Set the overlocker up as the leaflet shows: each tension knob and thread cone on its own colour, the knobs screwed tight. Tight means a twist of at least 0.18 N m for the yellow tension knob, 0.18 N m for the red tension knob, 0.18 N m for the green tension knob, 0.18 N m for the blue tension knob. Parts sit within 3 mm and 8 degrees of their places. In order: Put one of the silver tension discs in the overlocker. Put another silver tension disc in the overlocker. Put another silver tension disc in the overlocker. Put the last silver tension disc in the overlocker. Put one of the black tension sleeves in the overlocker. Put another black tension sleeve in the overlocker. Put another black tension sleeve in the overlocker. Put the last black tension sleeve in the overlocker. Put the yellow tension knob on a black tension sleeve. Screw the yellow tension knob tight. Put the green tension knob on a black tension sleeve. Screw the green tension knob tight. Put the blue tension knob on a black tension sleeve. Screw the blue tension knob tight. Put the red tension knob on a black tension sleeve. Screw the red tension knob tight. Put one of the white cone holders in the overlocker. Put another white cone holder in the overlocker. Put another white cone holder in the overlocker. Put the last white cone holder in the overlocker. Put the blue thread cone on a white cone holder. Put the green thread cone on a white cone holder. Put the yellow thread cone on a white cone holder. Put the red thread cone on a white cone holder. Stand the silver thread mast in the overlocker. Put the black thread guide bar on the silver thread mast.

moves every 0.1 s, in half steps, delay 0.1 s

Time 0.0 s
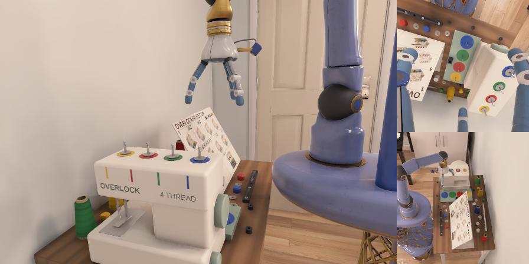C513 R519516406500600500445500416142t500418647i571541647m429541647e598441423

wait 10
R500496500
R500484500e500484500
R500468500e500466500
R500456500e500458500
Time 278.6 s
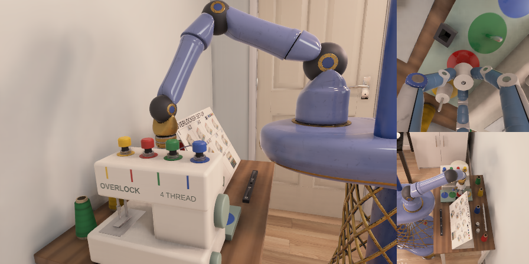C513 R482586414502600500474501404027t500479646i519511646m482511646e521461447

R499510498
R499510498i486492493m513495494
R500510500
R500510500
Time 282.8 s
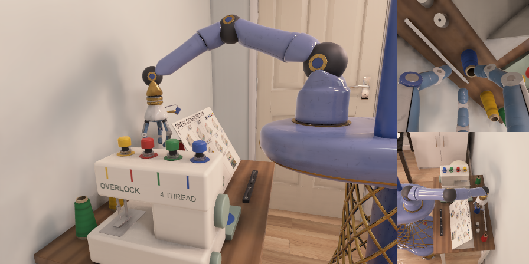C513 R467568481501600500499500400042t500471647i525514647m475515647e538466482

R536576570501490502500e517542539
R539574567501492502500e521542537
R537570562503492501500
R533560550503494501500
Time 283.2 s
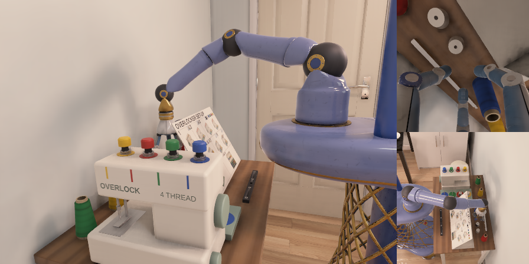C513 R474583495500600500505499400042t500471647i525514647m475515647e541473488

R524546536501496502500
R513524519
hold
hold
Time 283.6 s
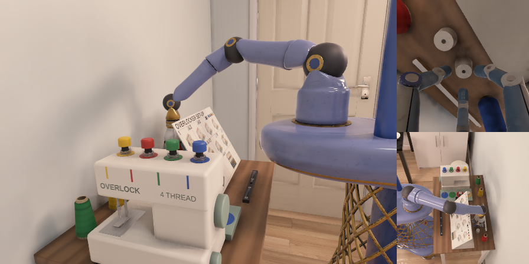C513 R478591501500600500508500400042t500471647i525514647m475515647e543480493

hold
R502510499
R504520499
R504526499
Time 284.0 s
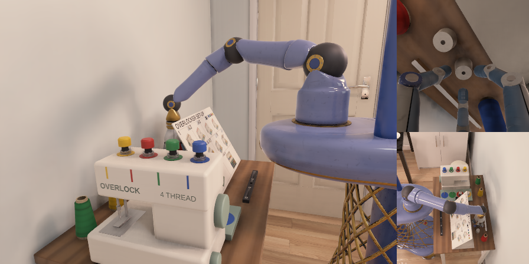C513 R478593501500600500508500400042t500471647i525514647m475515647e543481493

R501526497
R499522498
R500516500
hold
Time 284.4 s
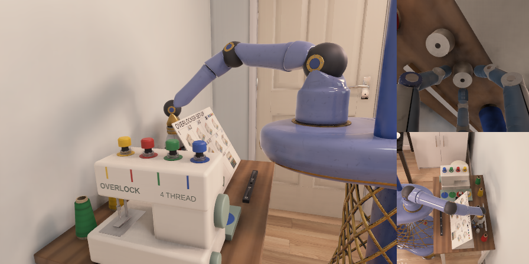C513 R478598501500600500508500400042t500471647i525514647m475515647e542484492

R500502500
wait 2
Rt500503500i497499500m503498500
Rt500505500i496497500m505497500
Rt500505500i496497500
